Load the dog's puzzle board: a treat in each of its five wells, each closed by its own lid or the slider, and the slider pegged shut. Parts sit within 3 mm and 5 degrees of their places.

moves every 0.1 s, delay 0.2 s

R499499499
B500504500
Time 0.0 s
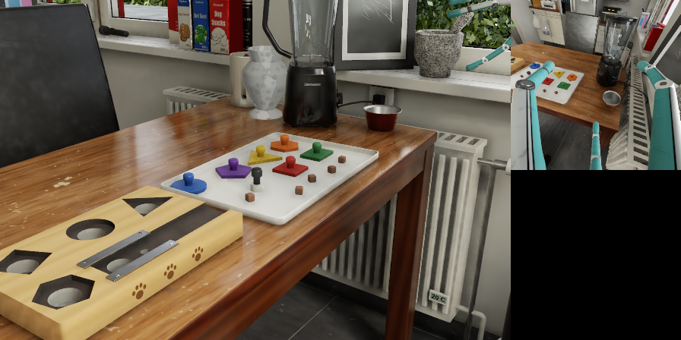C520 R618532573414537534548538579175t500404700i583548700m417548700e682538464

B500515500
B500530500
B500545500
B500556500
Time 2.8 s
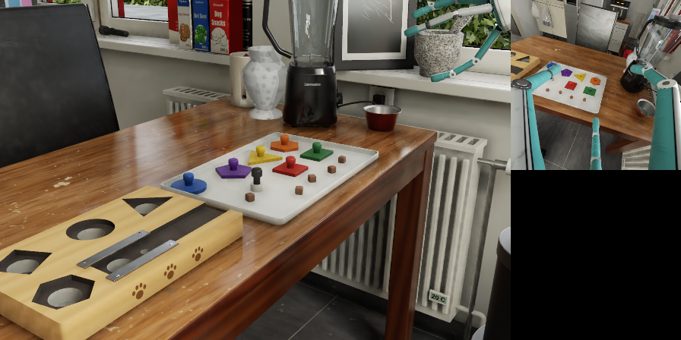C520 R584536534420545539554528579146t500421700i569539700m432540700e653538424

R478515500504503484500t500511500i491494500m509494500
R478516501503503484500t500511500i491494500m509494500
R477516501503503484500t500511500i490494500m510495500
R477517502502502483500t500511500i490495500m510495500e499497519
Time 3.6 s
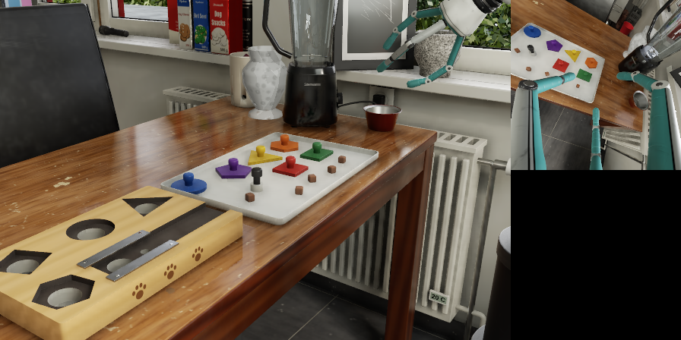C520 R571549537443568546564501577088t500451700i544525700m456525700e654536432

R476521502498500483500t500512500i490494500m510494500e489495537
R475521503497500483500t500512500i489494500m511494500
R474522503496500483500t500513500i489494500m511494500
R474524503495499484500t500512500i489494500m511494500
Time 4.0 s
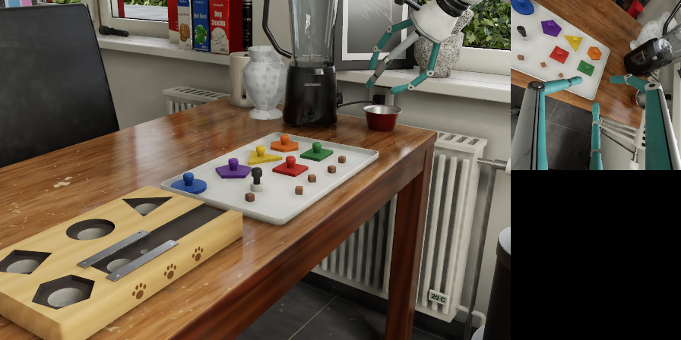C520 R564557538457578545563491577057t500467700i531518700m469518700e651535444

R474526504494498484500t500506500i495497500m505497500
R474528504494498485500t500503500i495497500m505497500e470495538
R475529504493498485500t500505498i495497498m505497498e466497535
R476529503493498487500t500501500i498499500m502499500
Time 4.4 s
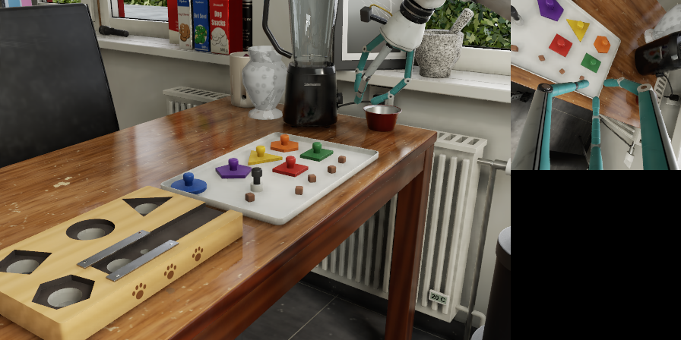C520 R557566539471587539560484578035t500478700i521512700m479512700e643532457

R479528503493497489500t500499500e473493528
R484524502494498492500m499500501e483491523
R490519501496498495500e492490518
R495511500e498493511
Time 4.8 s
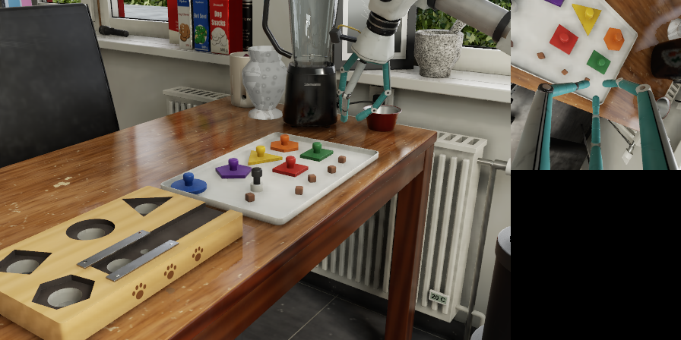C520 R550576540483593532556483581031t500479699i519511700m481511700e634531467

hold
R500500499500500500500
hold
hold
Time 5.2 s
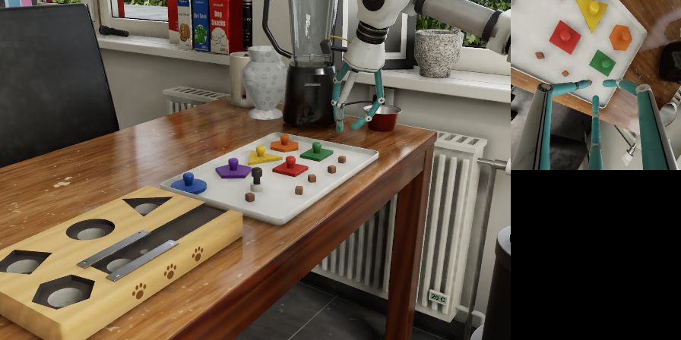C520 R549579540485594530555483582031t500478699i519511700m481511700e633529469

hold
R500498498
Re505493506
Re514480517
R500498499e521467527
Re523458533
Re521454534
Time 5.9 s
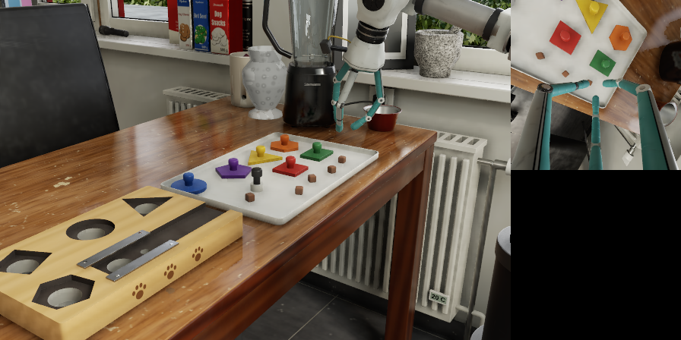C520 R549579540485594530555483582031t500478699i519511700m481511700e637525473

Re518452533
Re514452531
R500499498e510452529
Re507454526
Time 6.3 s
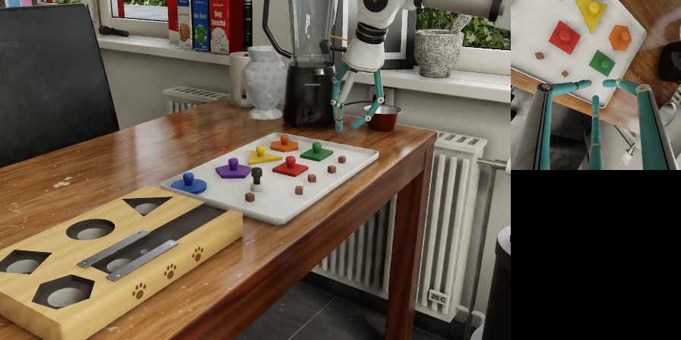C520 R549579541485594530555482582031t500478699i519511700m481511700e643510484

Re504456524
Re502459521
Re500461519
Re498465516
